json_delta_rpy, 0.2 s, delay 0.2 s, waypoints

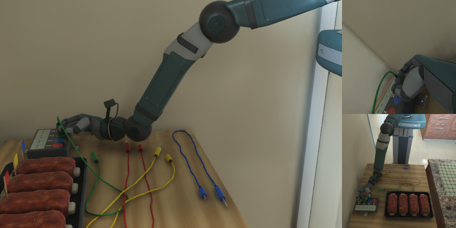R 795 -248 54, 95 28 -12, 27 -96 -5, 0, tips 19 36 105, 19 56 108, 7 45 62. Base. Camera 583 795 444, -10 -94 -32, -99 11 0

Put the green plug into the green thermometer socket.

{"arm": {"position": {"x": -1.0, "y": 0.2, "z": 3.3}, "rotation": {"roll": 0.4, "pitch": -0.5, "yaw": 0.0}, "thumb": {"thumb_x": 2.3, "thumb_y": 23.9, "thumb_z": -15.9}, "index": {"index_x": 5.4, "index_y": -22.9, "index_z": -19.1}, "middle": {"middle_x": 0.0, "middle_y": 0.1, "middle_z": 0.8}}}
